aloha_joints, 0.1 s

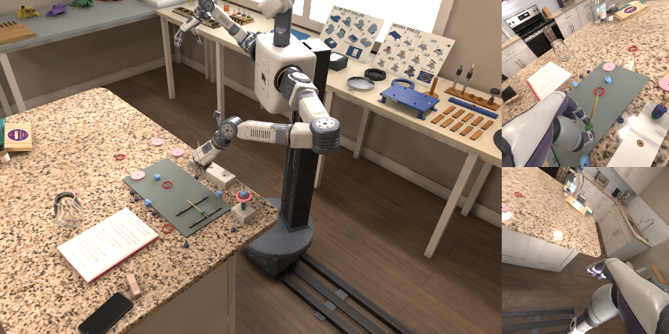R joints -32 64 75 118 84 -98 3, 338 -525 261, 0 0 -100, 100 0 0, 96, tips 15 -12 123, 21 106 124, 4 106 125, -13 107 122, -28 104 102. L joints 105 84 -112 124 -109 51 -125, 471 314 120, -7 -26 -96, -99 -6 9, 4, tips 14 -33 125, 16 -59 126, 7 -44 66, -10 -41 59, -21 -40 54. Torso joints 759. Base. Camera 717 1505 1072, -27 -74 -62, -95 32 3
[1.830, 1.474, -1.956, 2.168, -1.897, 0.896, -2.179, 0.04, 0.014, -0.033, 0.125, 0.016, -0.059, 0.126, 0.007, -0.044, 0.066, -0.010, -0.041, 0.059, -0.021, -0.040, 0.054, -0.561, 1.118, 1.310, 2.068, 1.466, -1.705, 0.059, 1.00, 0.015, -0.012, 0.123, 0.021, 0.106, 0.124, 0.004, 0.106, 0.125, -0.013, 0.107, 0.122, -0.028, 0.104, 0.102, 0.759, 0.000, 0.000, 0.000]

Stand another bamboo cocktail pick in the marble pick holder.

[1.784, 1.541, -1.966, 2.204, -1.787, 0.712, -2.247, 0.00, 0.015, -0.041, 0.123, 0.017, -0.051, 0.124, 0.007, -0.044, 0.066, -0.010, -0.041, 0.059, -0.021, -0.040, 0.053, -0.561, 1.118, 1.310, 2.068, 1.466, -1.705, 0.059, 1.00, 0.015, -0.012, 0.123, 0.021, 0.106, 0.124, 0.004, 0.106, 0.125, -0.013, 0.107, 0.122, -0.028, 0.104, 0.102, 0.759, 0.000, 0.000, 0.000]
